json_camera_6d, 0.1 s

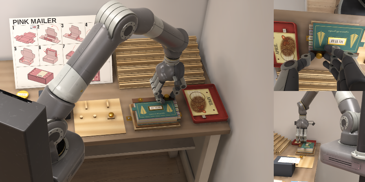R 124 12 1880, -6 73 68, -98 8 -17, 28, tips 0 -27 175, 30 24 178, 0 24 178, -30 24 178. Base. Camera 1363, 6 -73 -68
{"arm": {"position": [0.124, 0.012, 1.880], "rotation": [0.178, 0.676, -0.715, -0.982, 0.079, -0.170], "gripper": 0.028, "thumb": [0.000, -0.027, 0.175], "index": [0.030, 0.024, 0.178], "middle": [0.000, 0.024, 0.178], "ring": [-0.030, 0.024, 0.178]}, "base": [0.000, 0.000, 0.000]}

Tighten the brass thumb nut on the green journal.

{"arm": {"position": [0.124, 0.013, 1.880], "rotation": [0.173, 0.677, -0.715, -0.983, 0.075, -0.167], "gripper": 0.027, "thumb": [0.000, -0.026, 0.175], "index": [0.030, 0.022, 0.178], "middle": [0.000, 0.023, 0.178], "ring": [-0.030, 0.023, 0.178]}, "base": [0.000, 0.000, 0.000]}
